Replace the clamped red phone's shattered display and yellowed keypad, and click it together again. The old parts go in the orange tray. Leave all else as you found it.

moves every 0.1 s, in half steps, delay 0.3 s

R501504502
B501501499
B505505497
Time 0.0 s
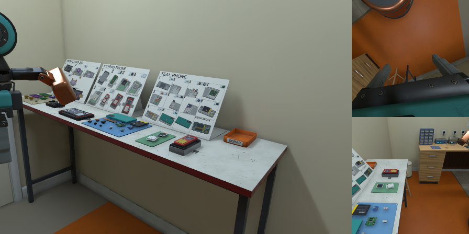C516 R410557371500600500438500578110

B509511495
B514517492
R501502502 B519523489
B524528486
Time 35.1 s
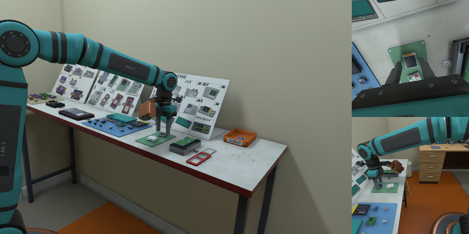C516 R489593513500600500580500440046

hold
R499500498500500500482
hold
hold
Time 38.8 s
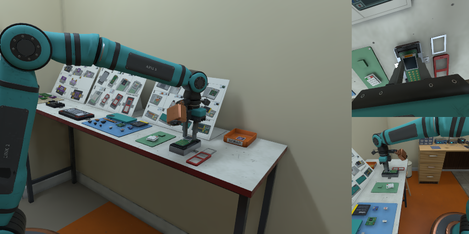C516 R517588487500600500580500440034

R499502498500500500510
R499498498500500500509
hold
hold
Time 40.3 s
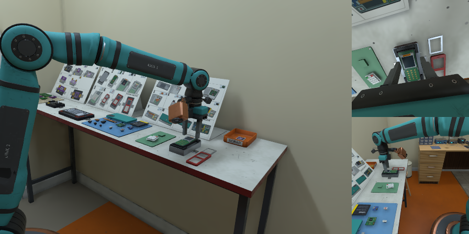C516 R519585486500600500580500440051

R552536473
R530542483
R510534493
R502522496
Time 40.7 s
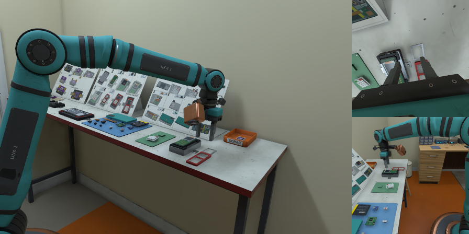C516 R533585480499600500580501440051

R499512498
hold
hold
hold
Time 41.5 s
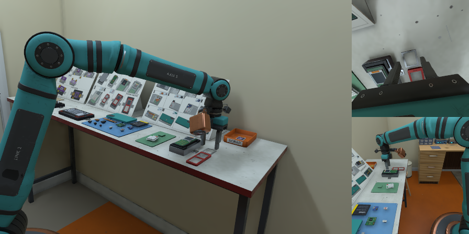C516 R537592478500600500580500440051

R499516498
R499512498
hold
hold
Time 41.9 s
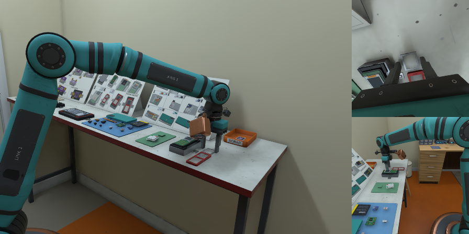C516 R538596478500600500580500440051

R497500500502500499479
hold
hold
hold
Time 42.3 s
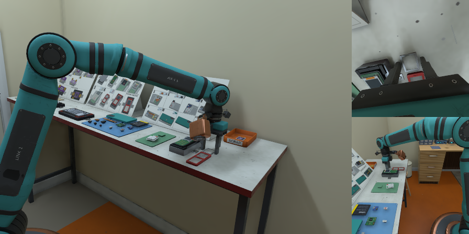C516 R538597478500600500580500440051

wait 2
R499494498
R499486498
R499472498
R496458501
R486446505
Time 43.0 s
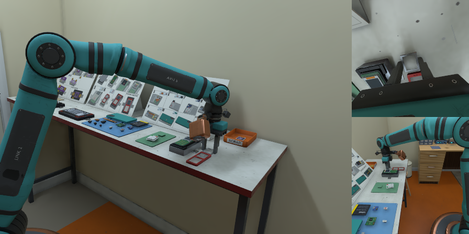C516 R537597478500600500580500440041

R474442512
R448454524
R426472535
R413490540
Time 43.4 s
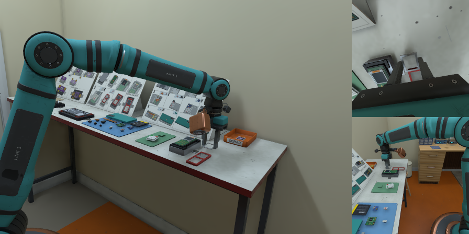C516 R537590478500600500580500440041

R416502538
R436512528
R459516518
R480512507
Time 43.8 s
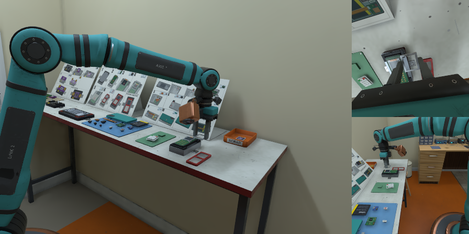C516 R526584483501600500580500440041

hold
R497502500
hold
hold
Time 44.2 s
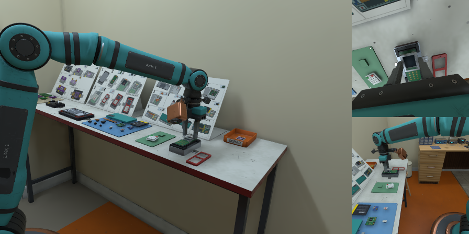C516 R517586487500600500580500440041

R498504501
R498508501
R498510501
R500510500
R500510500
R499512498
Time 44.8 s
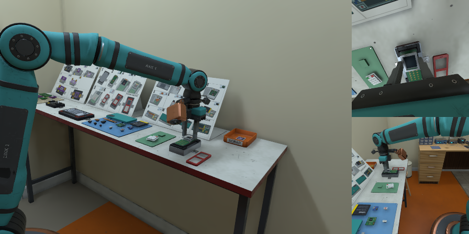C516 R517587487500600500580500440041

R499512498
R499516498
R499518498
R499520498
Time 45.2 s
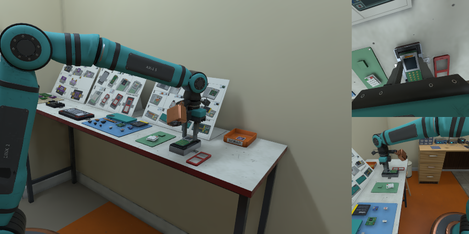C516 R517588488500600500580500440041

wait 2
R497512500
R497506500
R497502500
R499498498
R499496498
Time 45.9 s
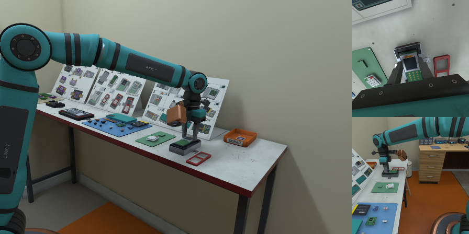C516 R517589487500600500580500440041

hold
hold
R499498498500500500510
R499500498500500500509
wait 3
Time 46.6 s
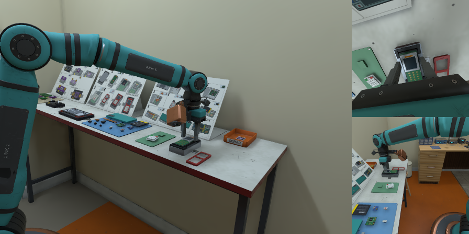C516 R517588487500600500580500440050

hold
R497492500
R496484501500500500495
R482476506500498500500
R461476512500494500500
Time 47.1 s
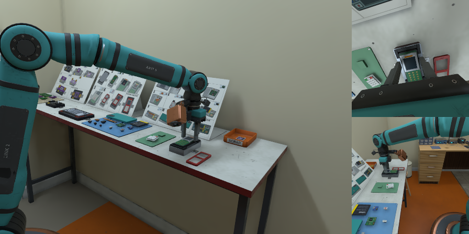C516 R517589487500600500580500440050

R428482521500488500500
R402490529500482500500
R384498535500478500500
R378500537500478500500
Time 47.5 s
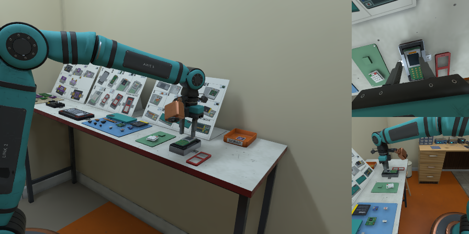C516 R513585489500600500581500442045

R382504536500478500500
R390506533500480500500
R415518526501486502500
R442526516501490502500
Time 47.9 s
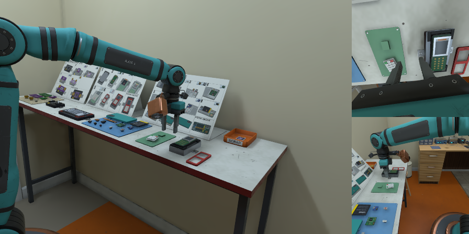C516 R494584495501600500588500453045

R470528507
R487520502
hold
R499506498
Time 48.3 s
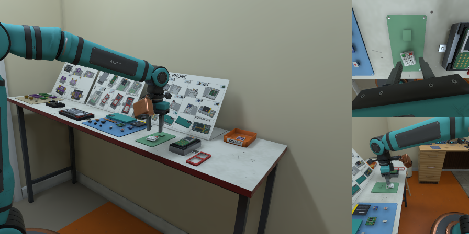C516 R480587499500600500592500461045

hold
R499502498
hold
hold
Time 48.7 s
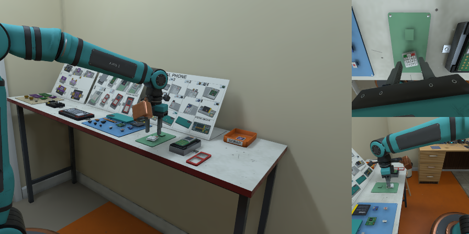C516 R479589499500600500592500461045

R498506497
R496512495
R496518495
R496520498
R496518498
R497516500
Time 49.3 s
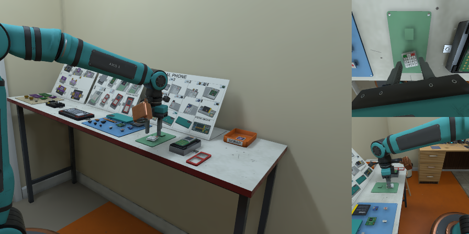C516 R479590499500600500592500461045

R499512498
R499510498
hold
hold
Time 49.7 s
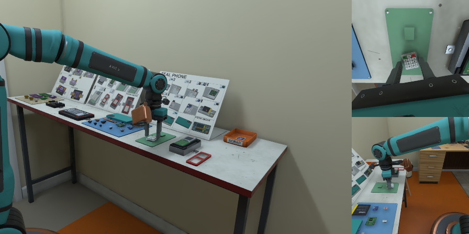C516 R478593499500600500592500461045

hold
R499500498500500500483
hold
hold
hold
